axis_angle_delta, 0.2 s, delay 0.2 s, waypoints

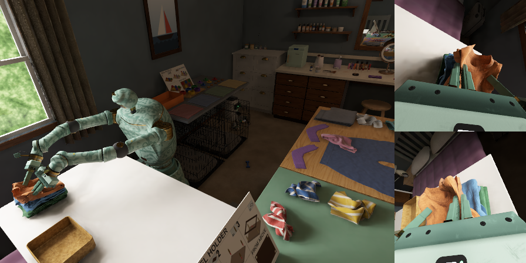R 848 -136 120, 73 27 -63, -3 -90 -42, 6. L 852 -11 123, 71 -32 -63, -4 -91 42, 6. Base. Camera 1068 1209 920, -69 -53 -49, -58 81 -6

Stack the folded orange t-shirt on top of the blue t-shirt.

right position: 0.8 -0.1 -3.0; rotation: -0.11 -0.87 -0.49 0.9; gripper: 0.5
left position: 1.0 0.0 -3.0; rotation: 0.01 -0.88 0.48 1.0; gripper: 0.5
base: 0.0 0.0 0.0
